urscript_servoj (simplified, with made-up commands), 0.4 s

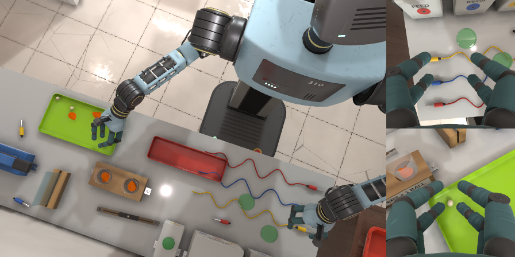R joints -26 4 38 120 23 -49 90, 383 -506 63, 70 -34 -63, -49 -87 -8, 18, tips 19 -17 131, 19 17 131, -19 17 131, -19 -17 131. L joints 25 50 -36 130 -138 94 -43, 439 199 146, 37 -4 -93, -9 -100 0, 53, tips 18 35 131, 19 -34 131, -19 -34 131, -19 35 131. Torso joints 742. Base. Camera 453 -163 1136, -19 -5 -98, -32 95 1
right: servoj([-0.4572, 0.0617, 0.6581, 2.0945, 0.4078, -0.8632, 1.5672])
right: rq_move(213)
right: set_thumb([0.019, -0.017, 0.131])
right: set_index([0.019, 0.017, 0.131])
right: set_middle([-0.019, 0.017, 0.131])
right: set_ring([-0.019, -0.017, 0.131])
left: servoj([0.4330, 0.8745, -0.6332, 2.2659, -2.4097, 1.6336, -0.7494])
left: rq_move(134)
left: set_thumb([0.018, 0.035, 0.131])
left: set_index([0.019, -0.034, 0.131])
left: set_middle([-0.019, -0.034, 0.131])
left: set_ring([-0.019, 0.035, 0.131])
set_torso([0.742])
set_base([0.000, 0.000, 0.0000])

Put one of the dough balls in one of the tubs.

right: servoj([-0.7218, 0.3194, 0.6189, 1.9735, 1.0164, -0.4806, 1.1351])
left: servoj([0.4342, 0.8734, -0.6338, 2.2645, -2.4101, 1.6343, -0.7498])
left: rq_move(133)
left: set_index([0.019, -0.035, 0.131])
set_base([0.000, 0.000, 0.0001])
